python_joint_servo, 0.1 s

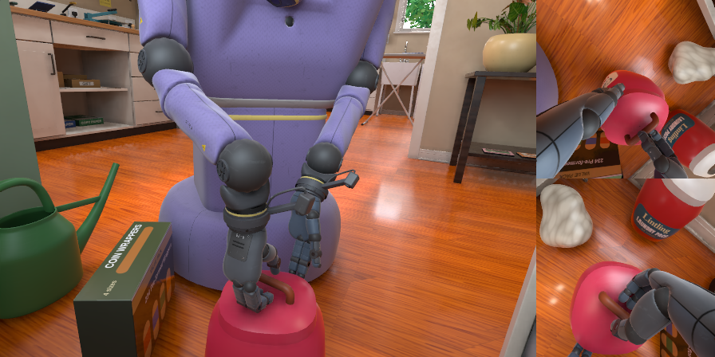R joints 38 2 -22 61 10 -71 71, 518 -123 228, -40 53 -75, 46 -59 -66, 28, tips 16 18 105, 26 61 106, 7 61 106. L joints 23 -3 -42 64 8 -20 161, 472 -70 256, 60 -78 -18, 11 -14 98, 27, tips 51 -88 63, 26 -131 84, 7 -131 84. Torso joints 10. Camera 925 -277 537, -90 32 -30, 32 95 4
right.servo_j([0.667, 0.032, -0.390, 1.065, 0.182, -1.236, 1.234])
right.gripper.move(0.028)
right.move_thumb(0.016, 0.018, 0.105)
right.move_index(0.026, 0.061, 0.106)
right.move_middle(0.007, 0.061, 0.106)
left.servo_j([0.402, -0.058, -0.737, 1.112, 0.140, -0.354, 2.805])
left.gripper.move(0.027)
left.move_thumb(0.051, -0.088, 0.063)
left.move_index(0.026, -0.131, 0.084)
left.move_middle(0.007, -0.131, 0.084)
torso.move(0.010)

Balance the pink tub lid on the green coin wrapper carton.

right.servo_j([0.668, 0.029, -0.391, 1.056, 0.183, -1.231, 1.233])
right.gripper.move(0.030)
right.move_index(0.026, 0.063, 0.106)
right.move_middle(0.007, 0.063, 0.106)
left.servo_j([0.403, -0.058, -0.737, 1.113, 0.141, -0.357, 2.804])
left.move_thumb(0.052, -0.088, 0.064)
